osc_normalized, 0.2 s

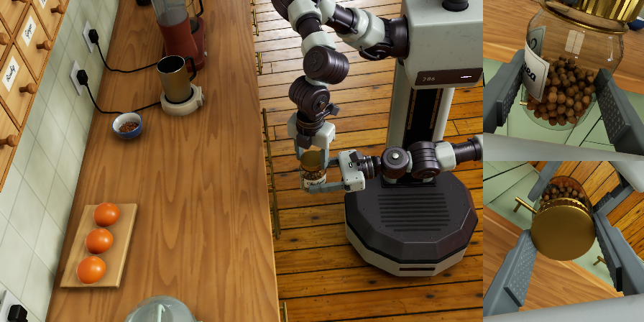R 461 -408 129, 0 1 -100, 49 87 1, 59. L 461 -418 59, 12 -99 -9, -99 -12 0, 70. Camera 1323 -406 1118, -65 -14 -74, -7 99 -13

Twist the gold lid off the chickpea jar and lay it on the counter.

[0.000, 0.000, 0.001, 0.012, 0.000, 0.656, 0.03, 0.000, 0.000, 0.000, 0.000, 0.000, 0.000, -0.16]
